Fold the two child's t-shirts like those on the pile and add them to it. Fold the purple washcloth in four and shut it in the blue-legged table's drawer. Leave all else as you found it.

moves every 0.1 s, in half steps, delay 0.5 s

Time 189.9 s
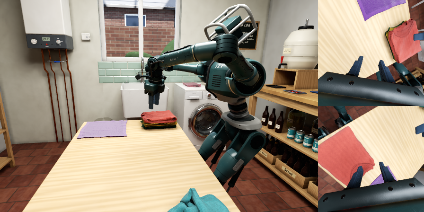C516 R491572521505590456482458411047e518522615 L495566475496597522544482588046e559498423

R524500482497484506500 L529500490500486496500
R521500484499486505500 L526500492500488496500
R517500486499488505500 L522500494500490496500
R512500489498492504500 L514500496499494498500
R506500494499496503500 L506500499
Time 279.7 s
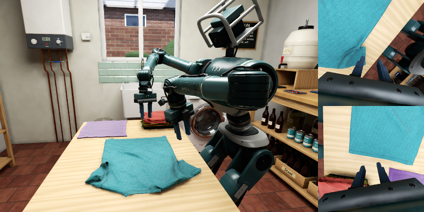C516 R485584483504599489413498451033e498505559 L525585423523597510584475548036e550524353

R532524495506518499500 L512526472501516497500
R531522494506516499500 L510526473501514497500
R528520493505514497500 L509524479502514499500e515504494
R525520495505512497500 L508522482502514499500e514502492
R523518496505510497500 L508518482502512499500e513504495
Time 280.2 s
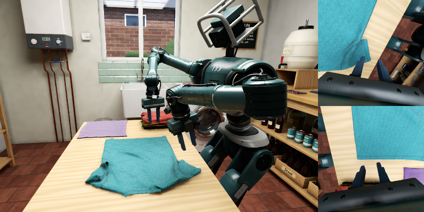C516 R494590482506600496406504466033e496503553 L529591415527596508590472532036e556527350

R520516495505508497500 L507518484502510499500e510504497
R512510497502506499500 L504512491
hold
R500498500500500500500
hold
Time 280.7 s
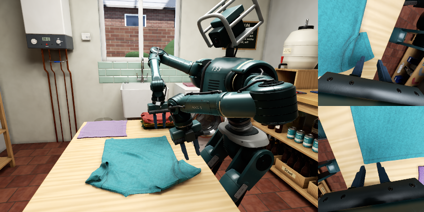C516 R502596480508600501402508481033e494504545 L532598408530595505594470518036e561529348

R500500500
R501506502499500503500 L503504501499500505500
R503514501 L504510500497502515500
R503522501499502505500 L506516499497502523500
R504528502500502507500 L508520498495502528500
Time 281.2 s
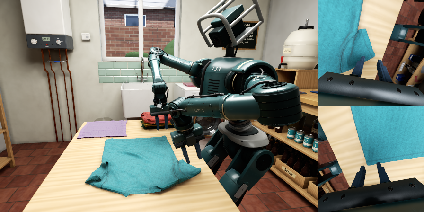C516 R504597480508600502402509483033e494504544 L532600407530595505594470516036e562530348

R504530502498502508500 L506526499495502531500
R504532502498502508500 L504528500496502530500
R501534502e496508481 L503530501498500520500
R500532500499500503500e495512484 L501530502499500510500
R500528500e494518494 L500528500
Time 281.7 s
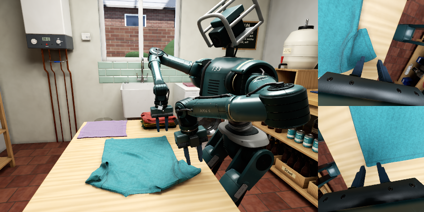C516 R505602480505600501401505484033e493505542 L534603407515599502598484515036e568531346

R501522502e494522501 L500520500
R500512500e496518500 L500512500
R500504500500500500497e498508501
Re499506498
R500504500502500499500
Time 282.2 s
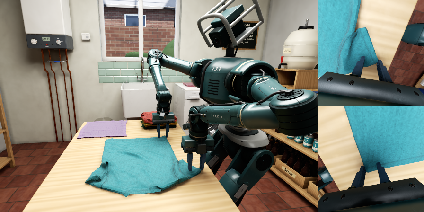C516 R505610480500600500401500485033e492509539 L534611407500600500599500515036e572534345

hold
hold
R498506501500500500495 L497506499502500499492
R496506500500500500490 L495506499502500499490
R496506500 L493506500500500500490
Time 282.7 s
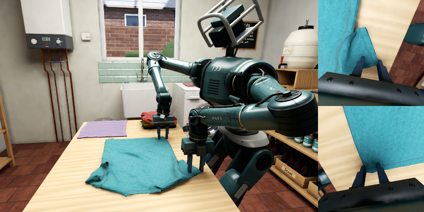C516 R505611480500600500401500485030e492511539 L534612407500600500599501515036e571534346

R496506500501500497494 L493506500499500498490
R494506501 L492506498
R496506500499500498495 L494506497500500500493
R493506500500500500500 L492506498
R494506501502500499497 L492506498500500500496
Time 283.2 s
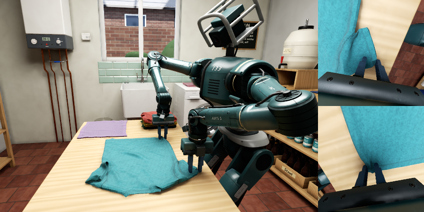C516 R504611480499600500401499485020e492511539 L534612407500600500599500515026e571534346

R493506500 L492506498
R494506501 L492506498
R493506500 L492506498
R493506500 L492506498
L494506497
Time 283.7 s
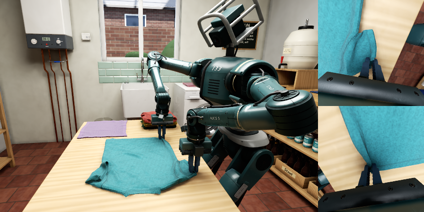C516 R503611480500600500401500485004e492511539 L532612407500600500599500514005e570534346

hold
L496506498500498500495
hold
L499506498
hold
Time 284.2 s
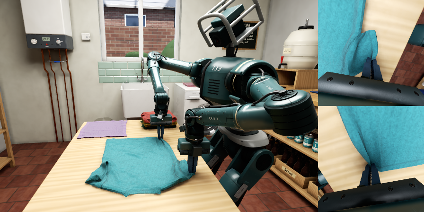C516 R502611480500600500401500485004e491511539 L531612406500600500599500514005e569534346

hold
L499506498499500498500
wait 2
R497502499501500497500 L499498498501500497500
R497500499500500496500 L499488498501500495500
R497496499500500493500 L496478498500500493500
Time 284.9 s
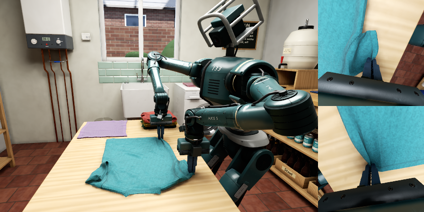C516 R502611480500600500401500485004e491511539 L530612406499600500599501515003e569534346

R498492501500500493500 L495472499500500493500
R496490500501500490500 L490468499499500491500
R496488500501500490500 L487466498501500490500
R493488500501500490500 L483464498501500490500
R493486500503500489500 L477462497501500490500
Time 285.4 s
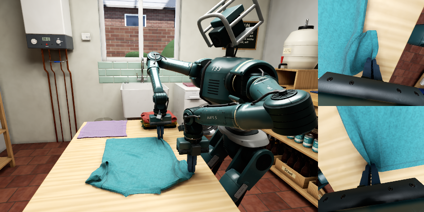C516 R501610480503600501401503485004e491512540 L530609406503600501599497515003e569533346

R490486499502500487500 L472460495502500487500
R487486498502500487500 L465462495502502487500e469478511
R486488499504500486500 L459464494502500487500
R486488499503500485500 L455466494501500486500
R485488497503500485500 L449472492503500485500
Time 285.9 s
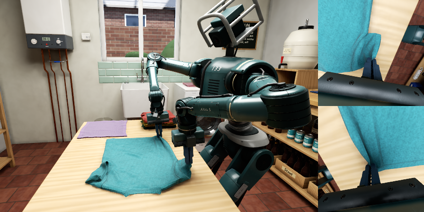C516 R500607480513599502402513485004e491513543 L526600406511599502598489515003e565530347

R480490498503500485500 L445476493503500485500
R480492498503500485500 L442484492501500486500
R482494497503500485500 L441490490501500486500
R482498497503500485500 L441498490501500486500
R482500497501500486500 L442506492502500487500e446498538
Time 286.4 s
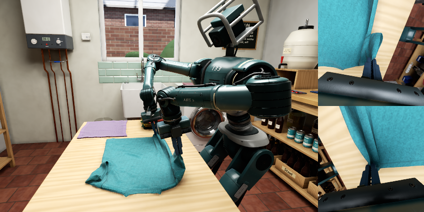C516 R496603479526597504405526486004e491515543 L515590404524597504596475515003e555526351

R483502498502500487500e496518486 L446514494502500487500e450504538
R484504500504500486500e496518481 L452516493502500487500
R485506497504500486500e497516479 L459524494502500487500
R490510499501500486500 L464530493502500487500
R490508499502500487500 L467532496500500488500
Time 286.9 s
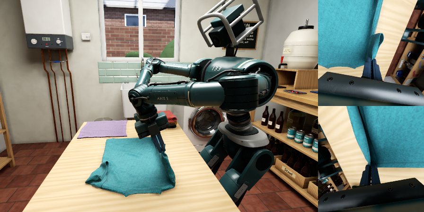C516 R492602478538592506409539486004e490519541 L501588402536593506592463514003e544525357

R493510500502500487500 L475532496500500488500
R495510499501500490500 L479532496501500490500
R496510500501500490500 L485532497501500490500
R496510500502500492500 L490532499500502493500
R497510499502500492500 L495528499500502493500
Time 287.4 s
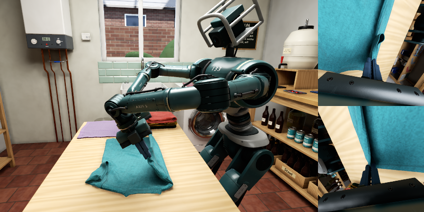C516 R488603478551586508415552487004e489526536 L488595400549587508586451513003e530530369

R500508500500500493500 L497526499500500493500
R500506500501500495500 L497520499
L500512500501500497500
R500502500
L500500500
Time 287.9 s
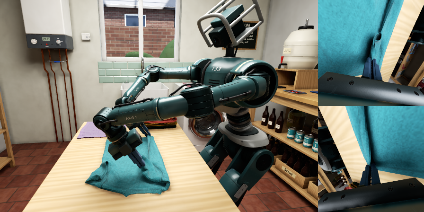C516 R487606478559580509420559488004e489531532 L485603399556583508582444512003e524537377

hold
hold
hold
hold
hold
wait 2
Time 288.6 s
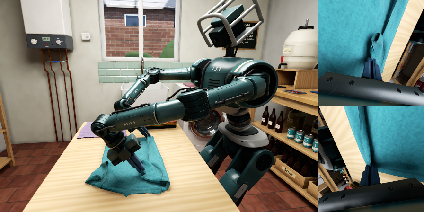C516 R487607478561579510422561488004e489533531 L484606399558581509580441512003e523539379

hold
R497502499 L487502498498500504500
R495504499 L475504496498500508500
R493504500 L470504496500500512500
R493502500500500500505 L473504497500500512510
R495500499499500503500 L482504497497500511507
R495500499499500505508 L488504500499500510511
R492498498498500508500 L492504498499500510500
R490498499499500510508 L490504499498500508511
R487498498499500510500 L487504498498500508500e500488500
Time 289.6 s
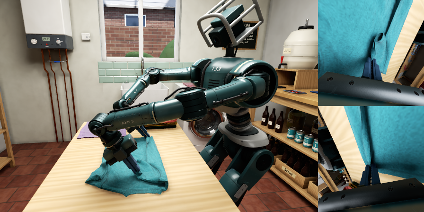C516 R485607478561579509422561488008e489533530 L479606398552585508584448513005e521539381

R484500500498500508504 L483504498501500509504e497492502
R480500498498500508500 L480502498501500509500
R477500497501500509500 L477502497498500508500
R475498496501500509500 L472498495498500508500
R475500496498500508500 L472500495498500508500
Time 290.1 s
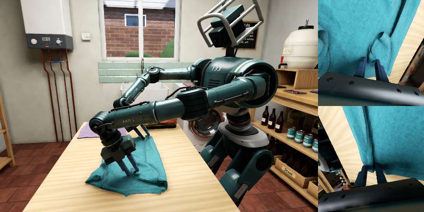C516 R483607477555583508418555487024e489531531 L476608398544589507588455514025e522537380

R472500495498500508500 L472500495499500510500
R472500495499500510500 L473500497499500510500
R475500496499500510500 L472500495498500508500
R477500497500500507500 L475500496500500507500
R486502499500500504500 L486500499
